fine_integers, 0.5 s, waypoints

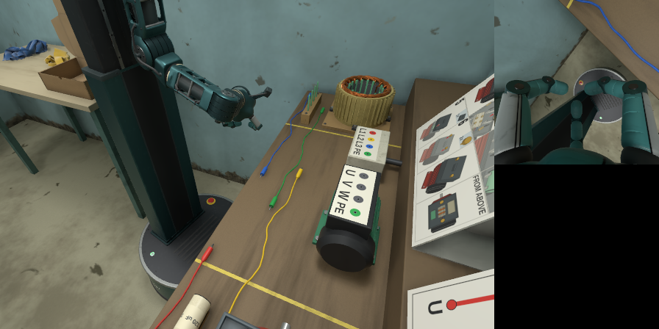R 216 162 858, -20 49 -85, 32 -78 -53, 29, tips 0 -23 137, 19 11 136, -19 11 136. Base. Camera 721 -454 1355, -49 58 -65, 79 61 -5
21620,16199,85776,-25370,-5037,1372,2869,0,-2318,13652,1927,1112,13642,-1950,1126,13627,0,0,0

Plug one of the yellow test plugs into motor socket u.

21689,16151,85764,-25359,-5034,1384,2853,0,-2301,13647,1927,1170,13658,-1885,1146,13659,12975,-964,-1542
